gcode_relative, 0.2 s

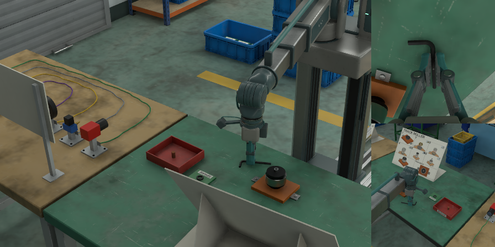R 745 164 15, 0 0 -100, -89 -46 0, 6. Base. Camera 1977 998 1077, -63 -56 -53, -64 76 -4

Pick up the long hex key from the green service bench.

G91 G1 X-0.3 Y-0.4 Z12.4 A0.0 B0.0 C0.0 S0.0
